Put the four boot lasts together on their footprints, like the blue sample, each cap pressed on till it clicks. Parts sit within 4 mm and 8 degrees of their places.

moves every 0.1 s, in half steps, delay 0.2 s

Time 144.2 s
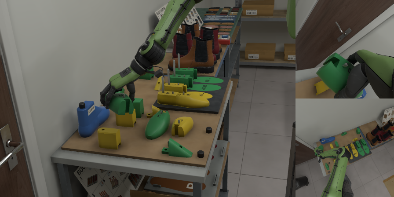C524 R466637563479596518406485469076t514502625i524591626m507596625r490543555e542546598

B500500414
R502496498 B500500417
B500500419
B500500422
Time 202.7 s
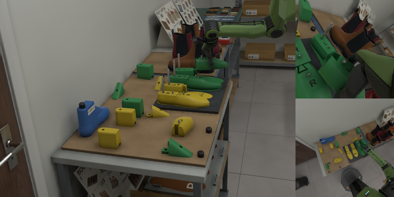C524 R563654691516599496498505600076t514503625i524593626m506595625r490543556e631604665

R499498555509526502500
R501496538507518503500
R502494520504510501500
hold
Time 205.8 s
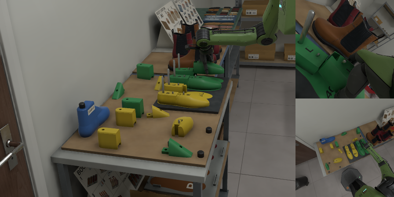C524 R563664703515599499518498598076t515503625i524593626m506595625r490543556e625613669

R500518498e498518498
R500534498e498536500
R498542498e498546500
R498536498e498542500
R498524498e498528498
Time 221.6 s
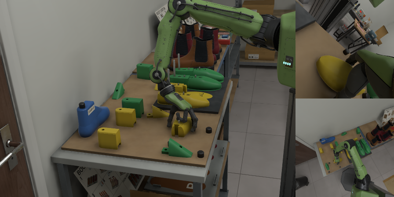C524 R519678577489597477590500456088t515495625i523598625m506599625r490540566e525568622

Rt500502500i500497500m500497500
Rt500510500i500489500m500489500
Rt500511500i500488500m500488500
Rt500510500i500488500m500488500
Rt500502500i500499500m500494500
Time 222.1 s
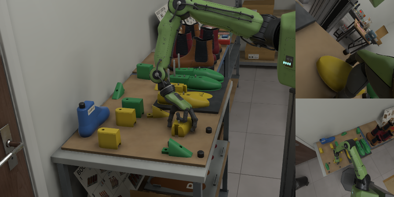C524 R519678577489597477590500456075t515501625i523591625m506591625r490540566e525568622

Rt500514500i500493500m500495499r500500499
Rt502534497i499485500m500487498r500500497
Rt504551489i498475498m500479495
Rr500500497
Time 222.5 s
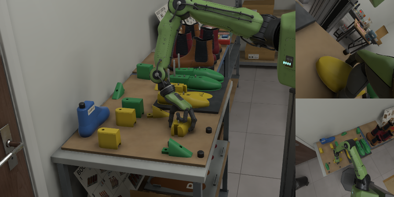C524 R519678577489597477590500455067t515505625i524588625m506586625r490540565e525568622

Rt504549487i498473496m499476494r500500497
hold
Rr500500497
hold
Rr500501497
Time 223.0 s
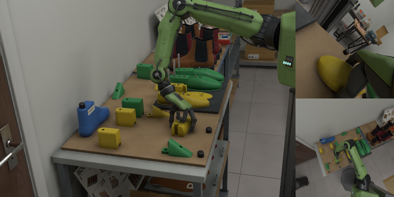C524 R519678577489597477590500455065t515507625i523588625m506586625r490540560e525568622

R500494500e500492500
R500480500e500480500
R502464500r500501498e500466500
R502450500e500454500
R502440500t503547488r500501499e502450502
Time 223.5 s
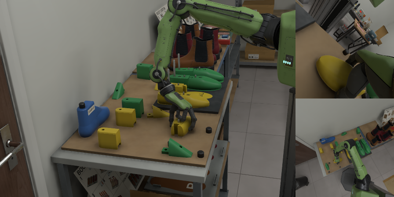C524 R519675577489597477590500455065t516507625i523588625m506586625r490541557e525564622

R500442502e502450500
R502448502e500452500
R503452504e500454498
R502450502e500454498
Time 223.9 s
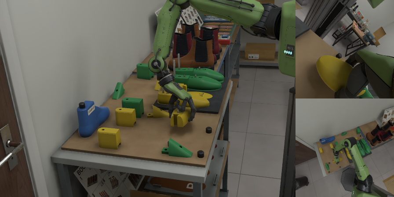C524 R519664577490597476590499456065t516506625i523588625m506586625r490542556e525554622

R502450502e500454498
R502452502i498474497m500477495r500501500e500454498
R502458502e500456498
R502470502e498466498
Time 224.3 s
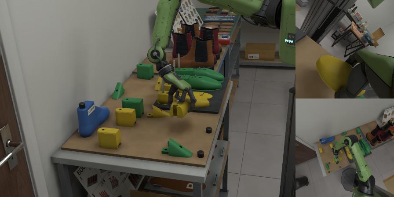C524 R519653577490597477590499456065t516507625i523588625m506586625r490543556e525544622

hold
hold
hold
hold
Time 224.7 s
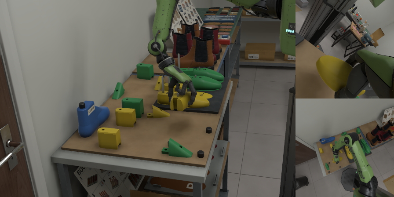C524 R519650578489597477590500455065t516507625i523588625m506586625r490543556e525540622

hold
B500500499
B500500492
B500500480
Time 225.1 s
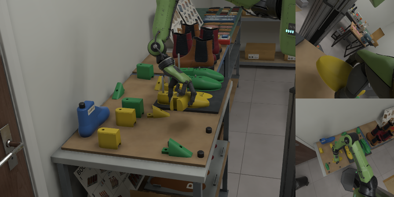C524 R519650578489597477590500455065t516507625i523588625m506586625r490543556e525540622

B500500465
R500498502 B500500452
B500500440
Rt502547488i499474497 B500500432
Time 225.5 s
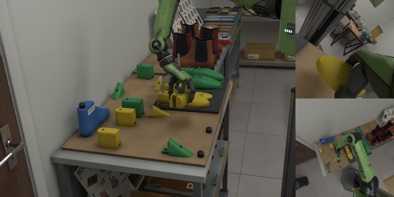C524 R520650588487597478585500448065t516507625i523588625m506586625r490543556e530540632

B500500427
R502500500 B500500424
B500500422
B500500424
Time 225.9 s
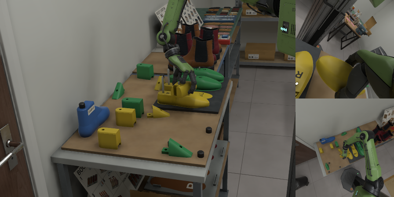C524 R526650614483597481572500431065t515506625i524588625m506586625r490543556e545540655

B500500429
B500500437
B500500447
B500500458
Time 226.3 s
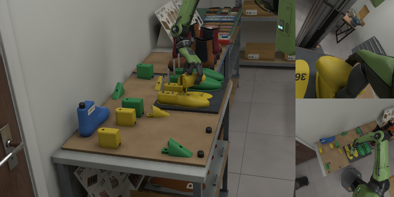C524 R538650639479597486555500416065t514506625i524588625m506586625r490543556e564540673

B500500471
R497496496 B500500484
hold
hold
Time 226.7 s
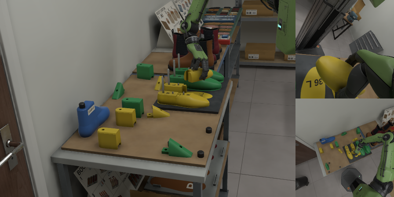C524 R544650647478597487548500413065t514506625i524588625m506586625r490543556e574540680

Rt504546489
hold
hold
R500498500500502500500t504548488
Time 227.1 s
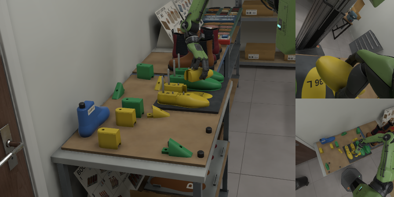C524 R543650646478597487549500413065t515506625i524588625m506586625r490543556e574540680

R500502502502512500500
R499506504504522499500
R497508507504530499500t504549487i497473496
R495510507502536500500
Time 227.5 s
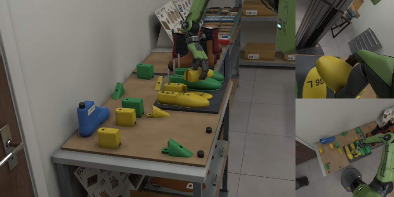C524 R543650647477597491541501409065t515506625i524588625m506586625r490543556e575540681

R495510507502538500500t504548488i498474497
R495510507502538500500
R495506507502536500500
R495506507502536500500
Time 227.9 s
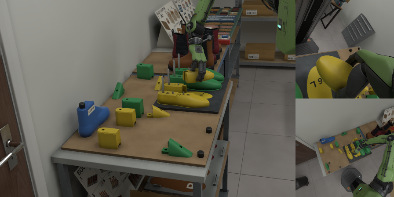C524 R542653650476597499512502401065t515506625i524588625m506586625r490543556e582543686

R495506505500538498500t504547489
R495508505500538498500
R495506505498538498500
R495504505498538500500t504548488
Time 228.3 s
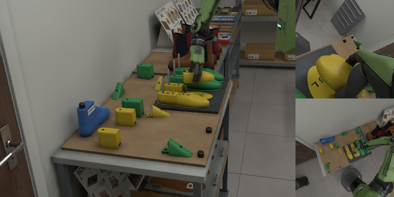C524 R541654651478597505489503401065t516506625i524588625m506586625r490543556e587546690

R497504505496536501500
R499504504496534499500
R498502502496528499500
R498500500498520500500
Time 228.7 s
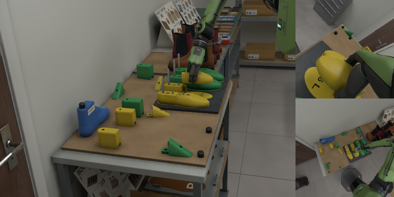C524 R541656653480598509463500407065t516506625i524588625m506586625r490543556e594550694

R498498500
R500498500500502500500
hold
R500500498i498473497
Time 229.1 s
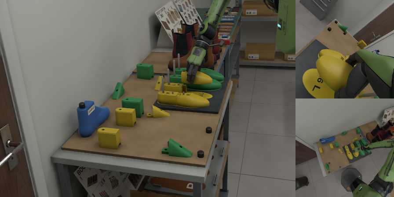C524 R540656653481598509454499411065t516506625i524588625m506586625r490543556e596551695

Rt503549488
R500500500500498500500
R502500500502496500500
hold
R500500500
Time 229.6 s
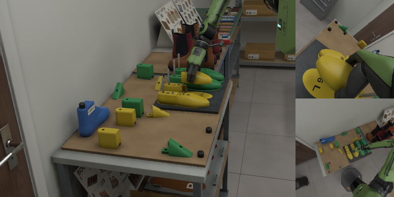C524 R540656653481598509455500411065t516506625i523588625m506586625r490543556e596551694

hold
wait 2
R500508498e500512500
R500524498e500528500
R500538498t502549487e500540500
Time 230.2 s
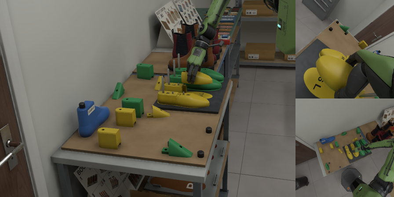C524 R541657653481598510456500410065t516506625i523588625m506586625r490543556e595551694

R500540498e498542500
R500532498e498534500
Re500518500
hold
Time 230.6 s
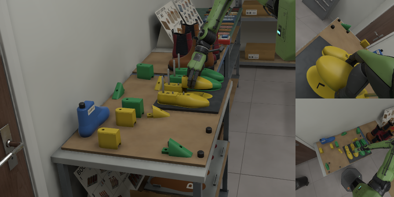C524 R541664653481598510456500410065t515506625i523588625m506586625r490543556e595559694

Rt503548488
hold
hold
R500504500e500506500
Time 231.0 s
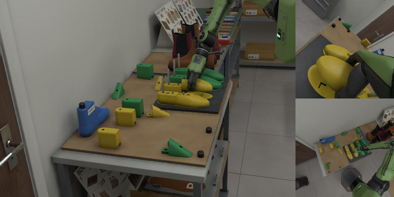C524 R541665653481598510456500410065t515506625i523588625m506586625r490543556e595560694

R500518498e500520500
R500532498e498534500
R498540498e498540500
R498536498e498538498
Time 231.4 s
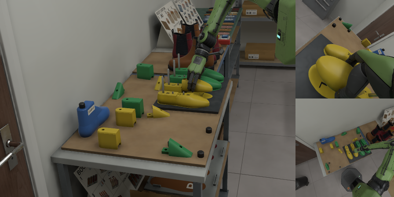C524 R541668653480598510456500410065t515506625i523588625m506586625r490543556e596563694

R498522498e500526500
hold
hold
hold
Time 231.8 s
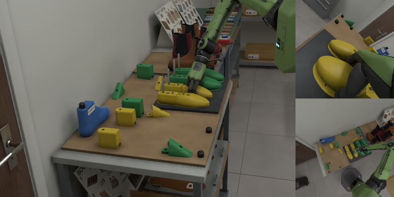C524 R540674653480598510456500410065t516506625i523588625m506586625r490543556e595569694

R500500500
hold
R500502500t500525497i499487499m500488498
Rt501500500i500499500m500499500
R500500500t500499500i500502500m500501500
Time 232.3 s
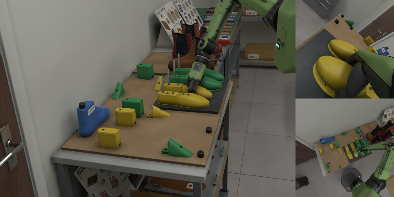C524 R541674653480598510456500410066t515506625i523588625m506586625r490543556e595569694

Rt500498500i500503500m500503500
Rt500498500i500504500m500504500
Rt500492499i500507500m500508500r500499502
Ri500507500r500497507
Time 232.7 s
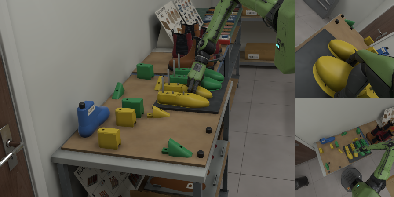C524 R540674653480598510456500410073t515502624i523591625m506589625r490544556e595569694

Rt500497500i500502500m500503500r500498506
Ri500498500r500497507
Rt500502501r500498507
Rr500500507
